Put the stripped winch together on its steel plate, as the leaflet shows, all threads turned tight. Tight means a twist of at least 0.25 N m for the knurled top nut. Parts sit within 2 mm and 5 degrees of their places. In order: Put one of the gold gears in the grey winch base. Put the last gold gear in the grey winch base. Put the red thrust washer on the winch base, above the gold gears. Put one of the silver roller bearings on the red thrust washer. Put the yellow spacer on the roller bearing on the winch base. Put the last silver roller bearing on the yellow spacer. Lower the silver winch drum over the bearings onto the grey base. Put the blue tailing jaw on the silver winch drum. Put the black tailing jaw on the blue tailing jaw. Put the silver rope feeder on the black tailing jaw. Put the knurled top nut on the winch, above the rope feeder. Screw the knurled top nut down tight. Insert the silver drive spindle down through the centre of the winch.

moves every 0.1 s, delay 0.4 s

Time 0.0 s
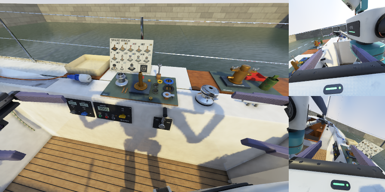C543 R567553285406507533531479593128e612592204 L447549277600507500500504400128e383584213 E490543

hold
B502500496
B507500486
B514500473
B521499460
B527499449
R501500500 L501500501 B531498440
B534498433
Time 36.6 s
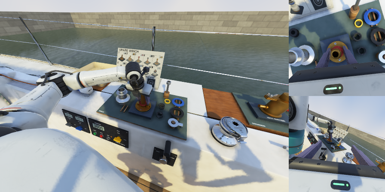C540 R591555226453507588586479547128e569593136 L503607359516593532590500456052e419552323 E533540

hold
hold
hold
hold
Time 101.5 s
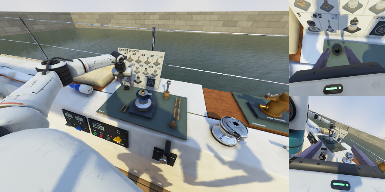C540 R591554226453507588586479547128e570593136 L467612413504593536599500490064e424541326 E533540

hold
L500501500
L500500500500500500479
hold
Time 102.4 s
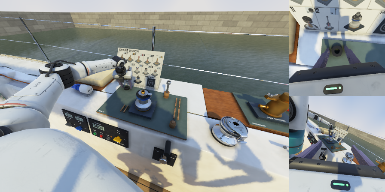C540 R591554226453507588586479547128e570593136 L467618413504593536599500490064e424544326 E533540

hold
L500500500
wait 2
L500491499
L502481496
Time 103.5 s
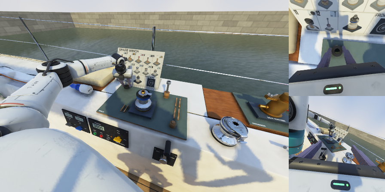C540 R591554226453507588586479547128e570593136 L468612411504593536599500489046e423542326 E533540

L524473464499508500500
L524473465499507500500
L524474464499507500500
L524475463499508500500
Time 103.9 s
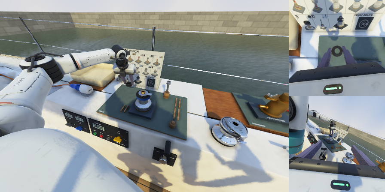C540 R591555226453507588586479547128e569593136 L475600400506593536599500483046e417537323 E533540

L524476463499508500500
L525478462499508500500
L526481461499508500500
L524489464500507500500
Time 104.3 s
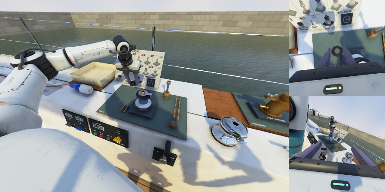C540 R591555226453507588586479547128e569593136 L487587382510593535596500471046e415533322 E533540

L520496469500505500500
L514504479499503500500e505496502
L508508489499502499500
L503507496
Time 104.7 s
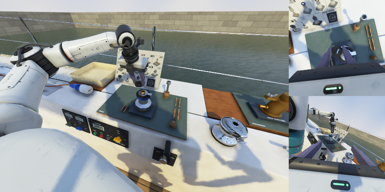C540 R591555226453507588586479547128e569593136 L498578366515593533591500459046e417530323 E533540

hold
hold
hold
hold
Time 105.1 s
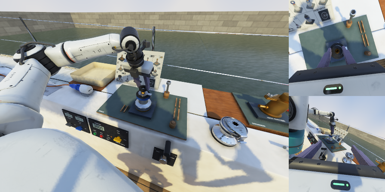C540 R591555226453507588586479547128e569593136 L503579358516593532590500456046e419529324 E533540

L499504501500500501500
L499509501
L500511500
L500509499
L500505500
hold
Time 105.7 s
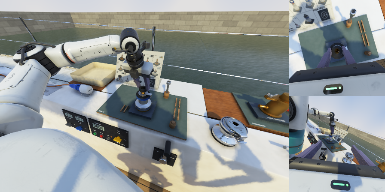C540 R591555226453507588586479547128e569593136 L503580358516593532590500455046e419530324 E533540

L500501500
hold
L500501500500500500510
hold
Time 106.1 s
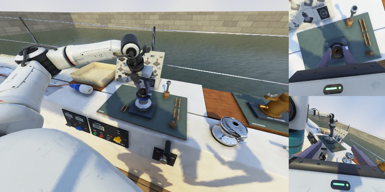C540 R591555226453507588586479547128e569593136 L503584358516593532589500455046e419531324 E533540

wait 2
L500500500499500500500
L499501500494500503500
L499501499489500506500
L500501497486500507500
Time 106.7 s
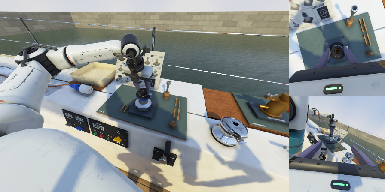C540 R591555226453507588586479547128e569593136 L503584358516593532589500455056e419531324 E533540

L499501496485500508500
L498501497486500507500
L499501497487497506500
L499500498492481503500
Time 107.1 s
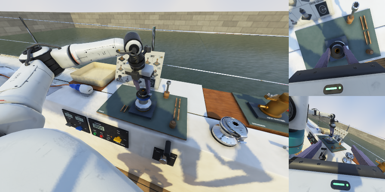C540 R591555226453507588586479547128e569593136 L503585358512596524589500455056e422530325 E533540

L500500500498465501500
L499500500500457500500
L500500500500456500500e501496500
L500500500500456500500
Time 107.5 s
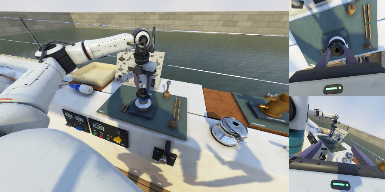C540 R591555226453507588586479547128e569593136 L502585356502600504590500456056e432529328 E533540

L500500500501456500500
L500500500501456500500
L500500501500459500500
L500500501500475500500
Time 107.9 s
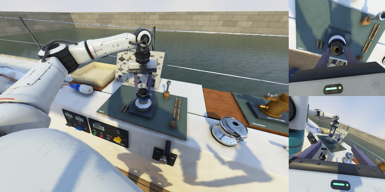C540 R591555226453507588586479547128e569593136 L502585356500600499599500516056e433529328 E533540

L500500500
hold
L500500500500500500484
hold
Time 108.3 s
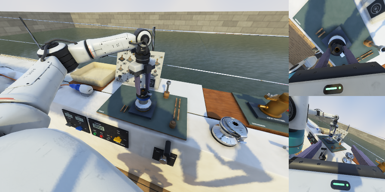C540 R591555226453507588586479547128e569593136 L502585356500600500574500568056e433528328 E533540

hold
hold
hold
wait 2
L500501499500500500492
